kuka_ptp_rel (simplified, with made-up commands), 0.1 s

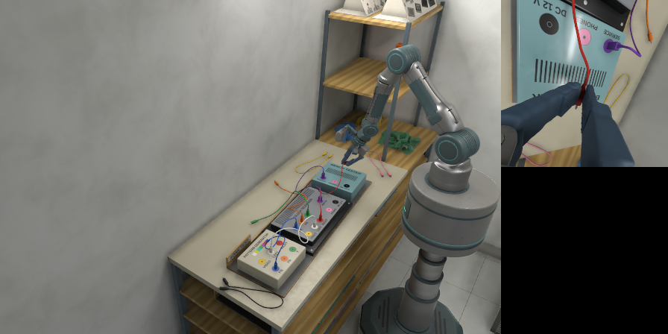R joints 37 44 124 -49 -14 122, 470 -275 140, 39 -7 -92, 87 -32 39, 8. Torso joints 338. Base. Camera 360 1611 1325, 26 -79 -55, -95 -30 -2

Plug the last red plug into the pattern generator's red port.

PTP_REL {A1 0.04, A2 -0.54, A3 0.16, A4 -1.07, A5 0.01, A6 1.11}
GRIP(6.4)
